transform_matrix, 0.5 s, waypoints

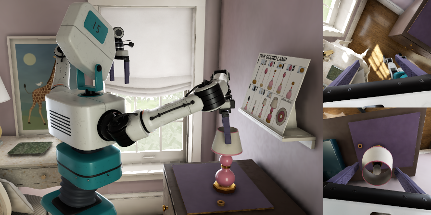R 522 -349 1115, 8 -12 -99, 80 60 0, 128. L 438 313 1296, 0 0 -100, 0 -100 0, 128. Base. Camera -514 -1009 1544, 67 70 -25, 72 -70 0
right matrix: -0.597 0.798 0.084 0.522 0.789 0.603 -0.117 -0.349 -0.144 -0.003 -0.990 1.115; gripper: 0.128
left matrix: 1.000 -0.001 -0.001 0.438 -0.001 -1.000 0.000 0.313 -0.001 0.000 -1.000 1.296; gripper: 0.128
base: 0.000 0.000 0.000

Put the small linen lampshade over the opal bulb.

right matrix: -0.597 0.798 0.084 0.516 0.789 0.603 -0.116 -0.344 -0.143 -0.003 -0.990 1.175
left matrix: 1.000 0.000 -0.001 0.438 0.000 -1.000 0.000 0.314 -0.001 0.000 -1.000 1.296
